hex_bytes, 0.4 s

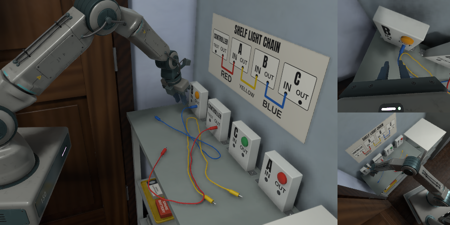R 56 548 1066, 27 91 31, 75 0 -66, 26. Base. Camera 637, 0 49 87, 100 -1 0

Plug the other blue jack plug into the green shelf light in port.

6FA70A79798A7F44ADC29800800800
